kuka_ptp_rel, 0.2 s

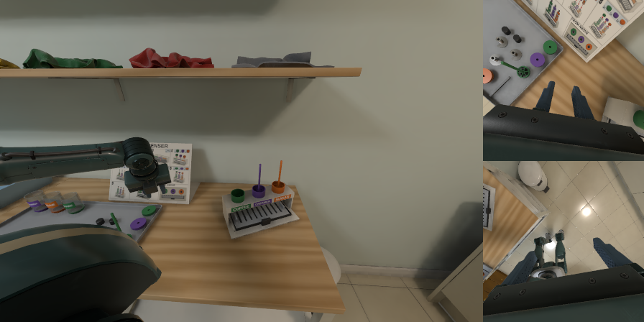R joints 155 38 -125 81 -44 109 -145, 404 -255 497, 0 0 -100, 0 -100 0, 110. L joints 55 113 -59 126 71 -75 -97, 308 543 211, 24 41 -88, 87 -49 1, 34. Torso joints 414. Base. Head 34 27. Camera 105 52 552, 74 50 -45, 56 -83 0

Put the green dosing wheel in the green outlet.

L: PTP_REL {A1 0.20, A2 5.92, A3 -5.00, A4 -2.70, A5 3.10, A6 4.90, A7 -2.06}
